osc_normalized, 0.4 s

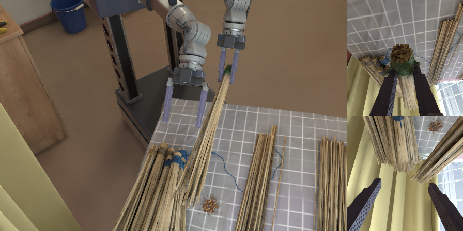R 794 -350 245, 51 -58 -63, 75 66 0, 80. L 690 -123 197, 35 -43 -83, 77 64 -1, 25. Camera 1368 -644 951, -62 29 -73, 52 85 -10

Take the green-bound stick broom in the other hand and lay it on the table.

[0.160, 0.507, -0.131, 0.152, 0.126, -0.048, -1.00, 0.018, 0.178, 0.003, 0.000, 0.000, 0.000, 1.00]
